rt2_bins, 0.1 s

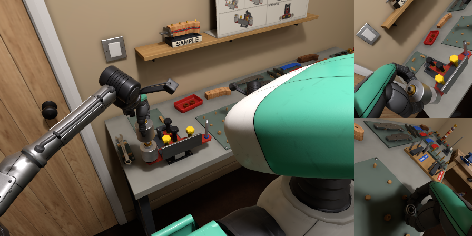R 478 -350 21, 2 0 -100, 23 -97 0, 20, tips 15 26 124, 24 61 125, 6 62 125, -10 40 64, -21 39 58. L 469 136 218, 0 -1 -100, -92 38 -1, 45, tips 15 -15 125, 25 -75 126, 6 -75 125, -10 -43 56, -22 -42 51. Base. Camera -24 263 627, 71 -34 -62, -46 -88 -5

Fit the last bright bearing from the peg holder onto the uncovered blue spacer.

0 128 128 128 128 128 128 243 128 128 128 128 128 128 128 128 128 128 128 127 128 128 127 128 128 128 128 128 128 175 128 128 128 128 128 128 128 128 128 128 128 128 128 128 128 128 128 128
